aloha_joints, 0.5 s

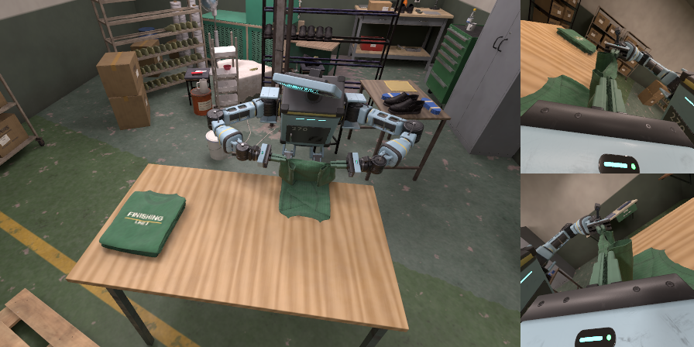R joints 119 61 -93 106 -1 39 -75, 520 -128 223, 10 99 -5, 93 -11 -35, 4. L joints 128 57 -105 104 9 40 -84, 524 108 218, 7 -100 -5, -94 -8 34, 6. Torso joints 340. Base. Camera 1595 -114 1045, -75 -9 -65, -13 99 1
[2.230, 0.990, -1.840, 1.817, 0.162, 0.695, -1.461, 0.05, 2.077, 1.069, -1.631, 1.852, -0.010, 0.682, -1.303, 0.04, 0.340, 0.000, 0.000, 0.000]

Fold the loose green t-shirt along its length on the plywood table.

[2.208, 0.866, -1.919, 1.612, 0.147, 0.767, -1.277, 0.04, 2.068, 0.950, -1.713, 1.644, -0.031, 0.758, -1.128, 0.04, 0.340, 0.000, 0.000, 0.000]
